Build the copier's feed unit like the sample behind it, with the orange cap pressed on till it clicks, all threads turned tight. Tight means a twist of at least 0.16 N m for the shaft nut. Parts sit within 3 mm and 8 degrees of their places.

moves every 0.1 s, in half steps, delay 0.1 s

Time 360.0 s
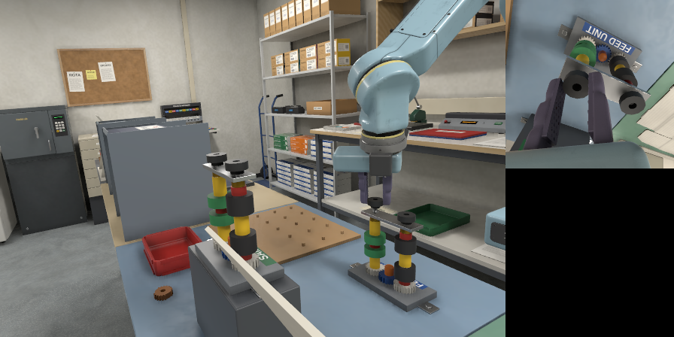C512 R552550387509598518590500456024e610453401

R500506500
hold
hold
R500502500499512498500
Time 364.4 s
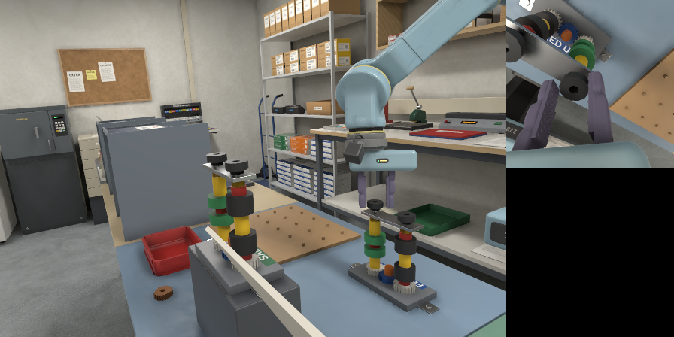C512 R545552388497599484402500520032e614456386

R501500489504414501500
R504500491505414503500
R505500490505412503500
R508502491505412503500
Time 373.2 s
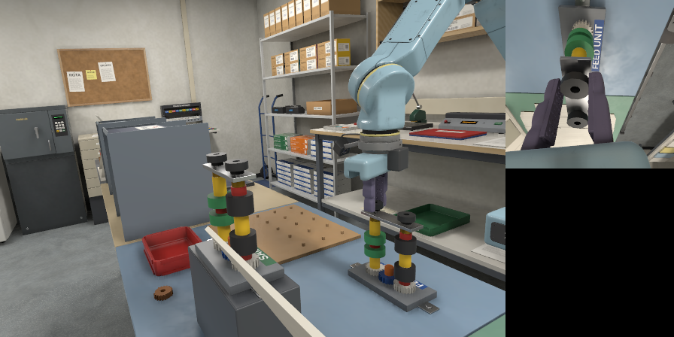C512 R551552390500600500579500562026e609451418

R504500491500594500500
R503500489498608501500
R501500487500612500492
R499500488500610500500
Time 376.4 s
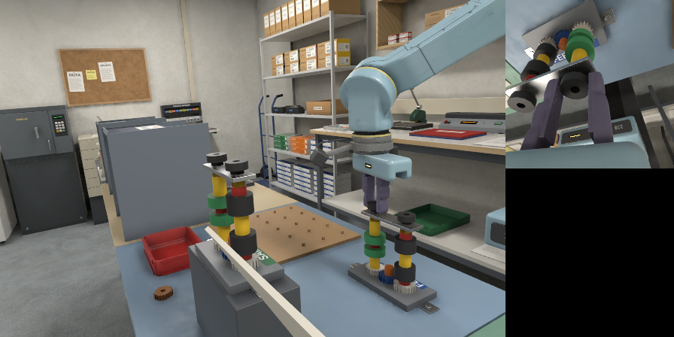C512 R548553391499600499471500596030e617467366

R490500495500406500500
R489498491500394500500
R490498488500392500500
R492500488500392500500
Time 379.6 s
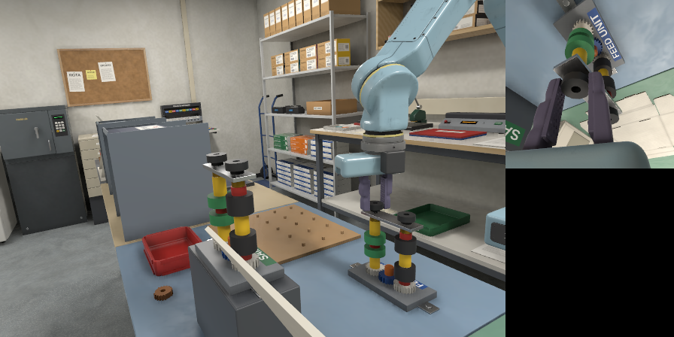C512 R552553388500600500600500502025e611451414

R497500488499612498500
R495500491499612498500e506504457
R493500492499608498500
R490502495499610498500
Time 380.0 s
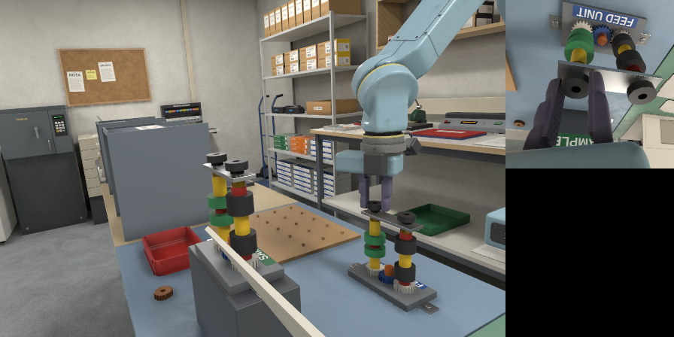C512 R550553385500600500562500421024e612451403

R491502496499610498500
R489502499499608498500
R490502501499610498500
R488502503499610498500
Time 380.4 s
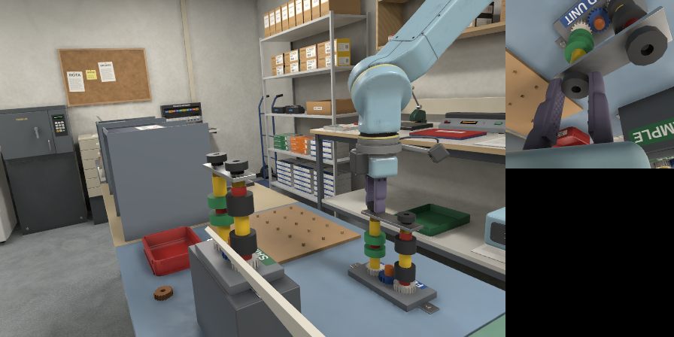C512 R548553385501600500485500401024e613453396

R491502505500610500500
R492502509500608500500
R493502510499610498500
R495502512499610498500
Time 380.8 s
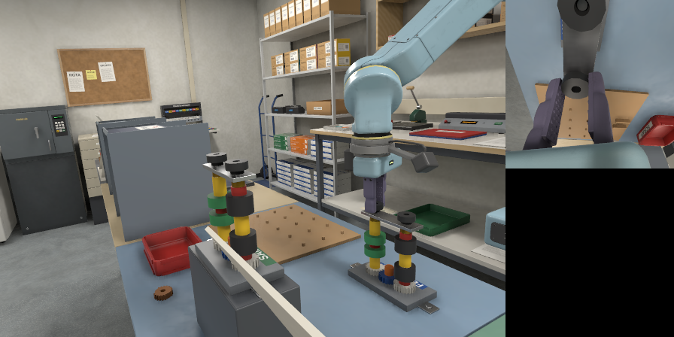C512 R546553386501600499424500435024e613455390

R498502513500610500500
R499502513500608500500
R502504514499610498500
R506504513499610498500
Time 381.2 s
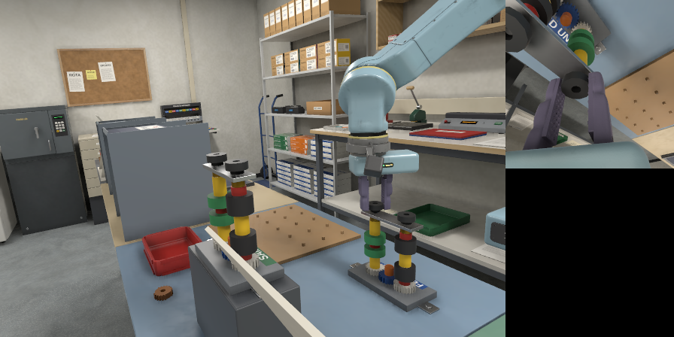C512 R545553388500600499401500512024e614458383

R508504512501610498500
R509504510499612498500e508530448
R511504509499606498500
R510504505499586498500
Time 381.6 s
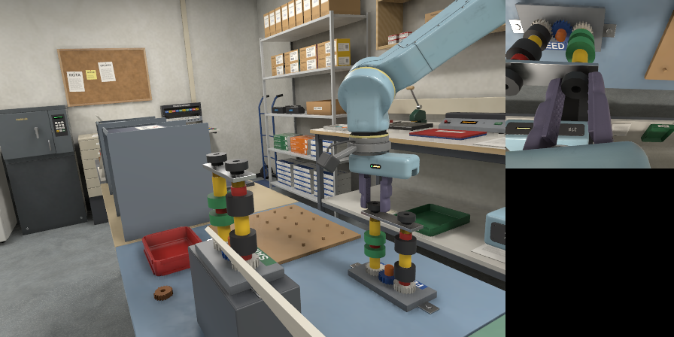C512 R547553390500600499442500581024e616463373

R507504504499562498500
R505504503500534500500
R502504501500512500500
hold
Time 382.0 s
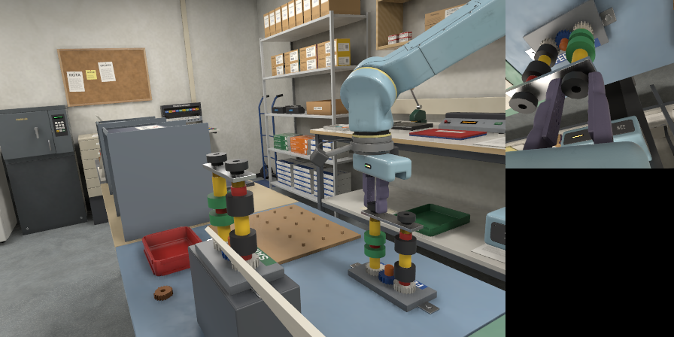C512 R548553391499600499477501597024e617467366

hold
R499504504499486498510
R497504505499470498508
R492502502500436500500
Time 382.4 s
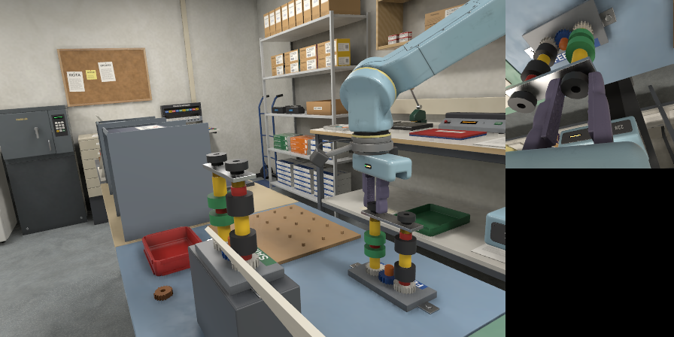C512 R548553391500600499472501596028e617467367

R490500495500406500500
R491500490500392500500
R490500488500390500500
R494498487500390500500
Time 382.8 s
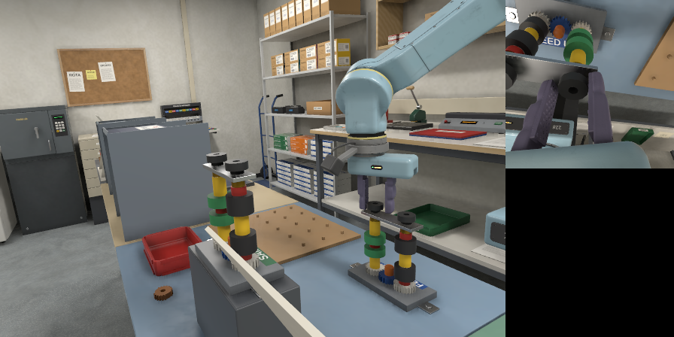C512 R546553390501600499417501556032e615463375

R496498487498390501500
R498500486499390502500
R502500487501392502500
R506500486500390500500
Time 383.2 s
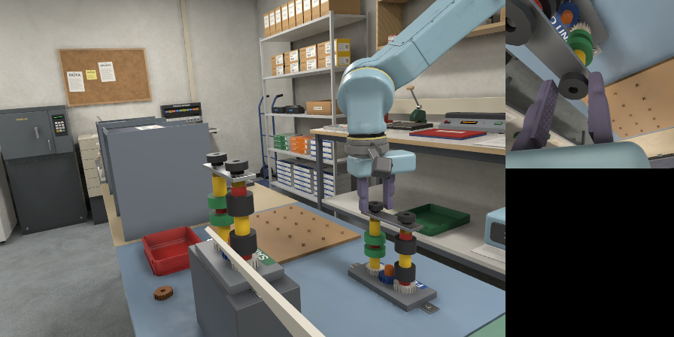C512 R545553387500600499405500468032e613457386

R507500488500390500500
R508498491500392500500
R512498492501390502500
R513500494501390502500
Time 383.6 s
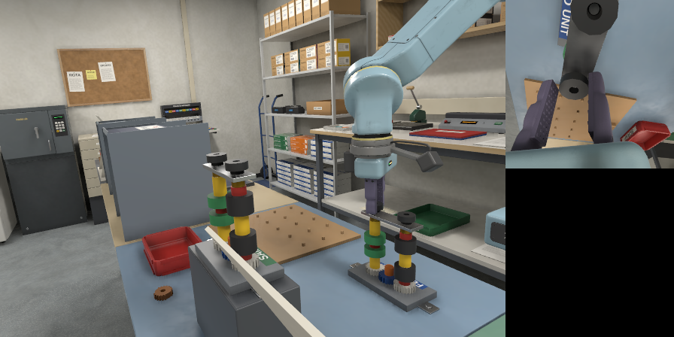C512 R547553385501600499450500413032e613455392

R514500498500392500500
R515500500500392500500
R513500502501390502500
R512500507501390502500
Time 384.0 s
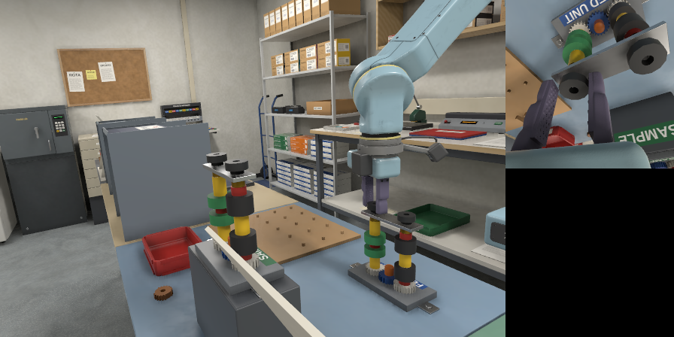C512 R550553384500600500539500408032e612452401

R511500509500392500500
R509498510500392500500
R507500510500390500500
R504500513501390502500
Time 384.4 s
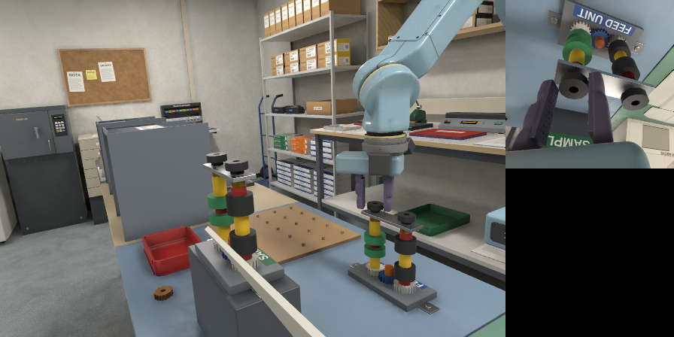C512 R552553386501600500590499456032e612451407

R500500515501392502500
R500500515500392500500
R498502513500394500500
R495500510500412500500
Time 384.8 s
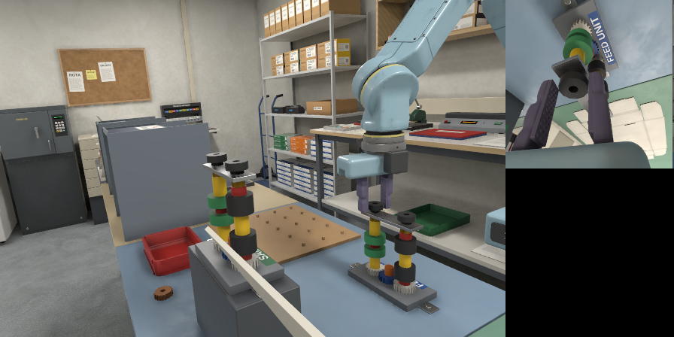C512 R552553389500600500594500535032e610451415

R493500504500438500487
R496500499500478500500
R499500498500516500500
R502500493500560500500
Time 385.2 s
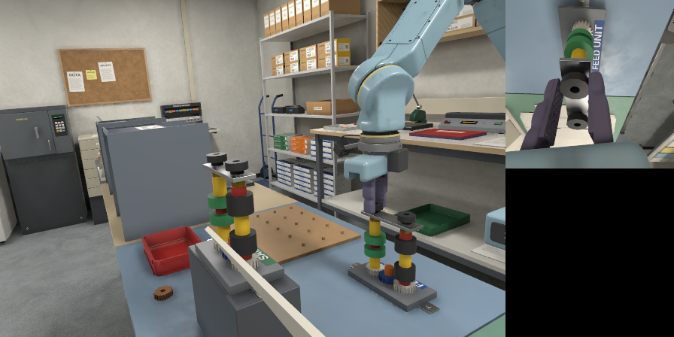C512 R551553390500600500579500562026e609452419

R504500491500594500500
R503500489500608500500
R501500487500610500490
R497500488500608500500
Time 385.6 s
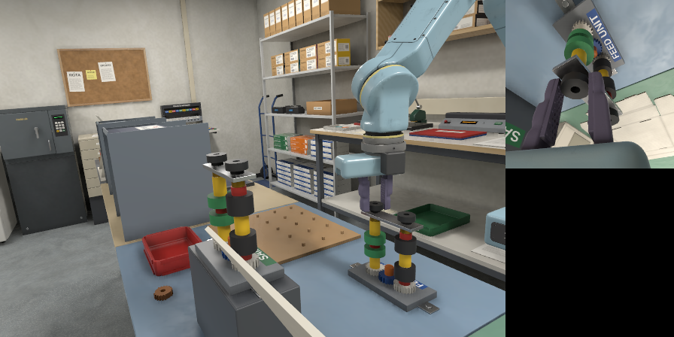C512 R552553388500600500600500502026e610451414

R495500489499610498500
R493500492498610499500e507504458
R491500492498608501500e507504458
R490500495499610498500
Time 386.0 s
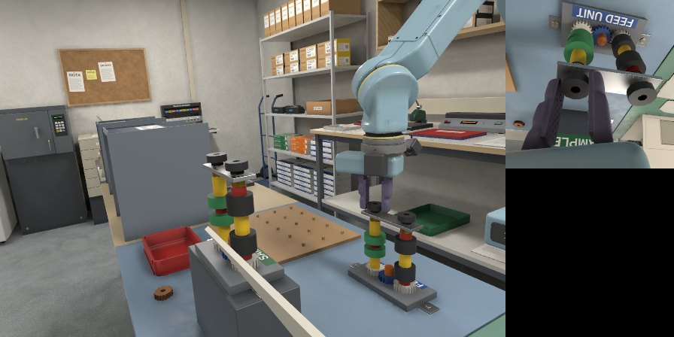C512 R551553386500600500570500428025e612451405

R489500497499610498500
R489500499499610498500
R490500501499610498500
R491502505499610498500
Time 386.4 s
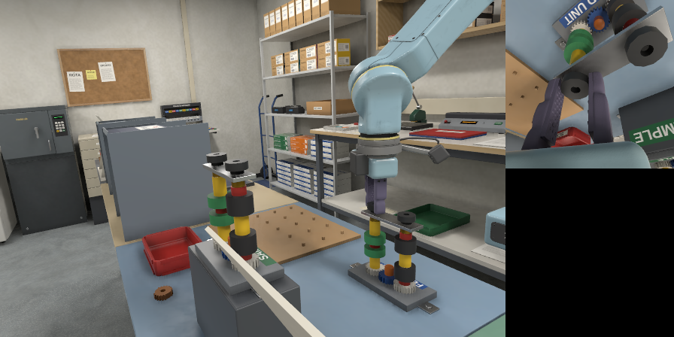C512 R548553385501600500495500400025e613453397

R492502507499610498500
R492502509499608498500
R495502510498608499500
R497502511499610498500
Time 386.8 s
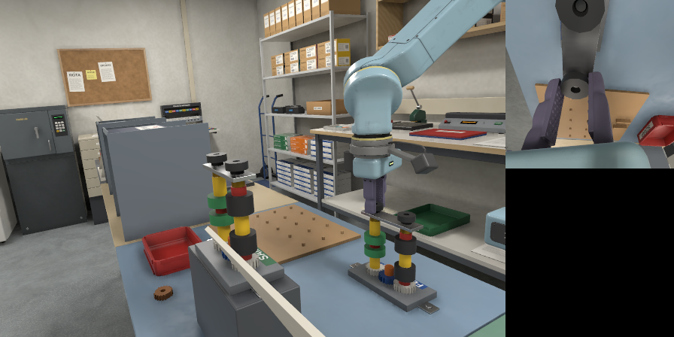C512 R546553386501600500423500436025e613455390

R498502513500610500500
R502502514500610500500
R504502513499610498500
R506502513499610498500
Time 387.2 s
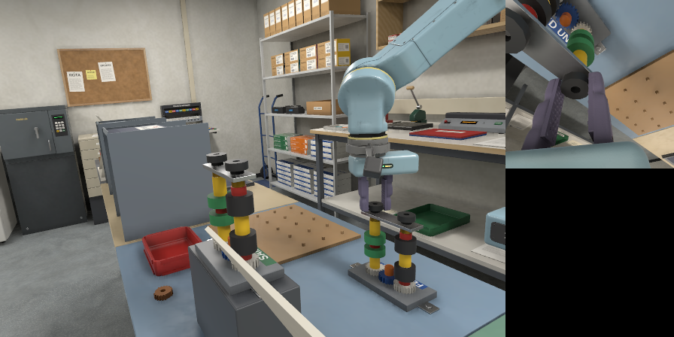C512 R545553388500600499401500512025e614458382

R508502512499610498500
R511502509499610498500
R511502509499606498500
R510502505499586498500
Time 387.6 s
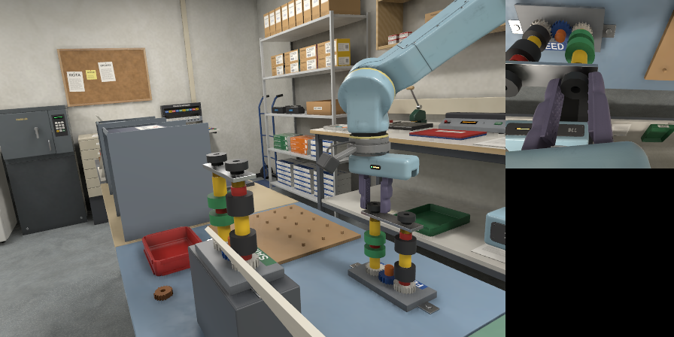C512 R547553390499600499441500581025e616463373

R509502504499564498500
R505502503499534498500e502516479
hold
hold
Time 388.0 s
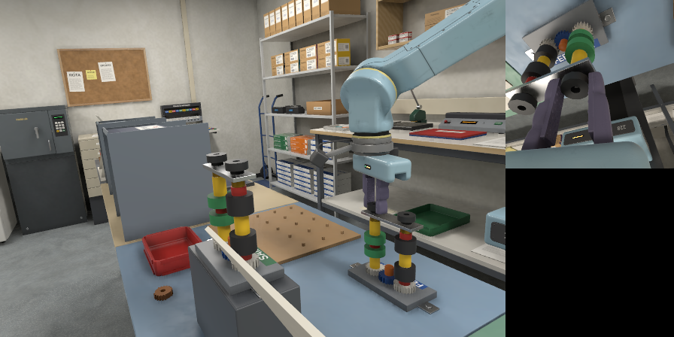C512 R548553391499600499477500597025e617467367

R501502502499488498510
R497502503499470498507
R492502500500440500500
R491500496500412500500
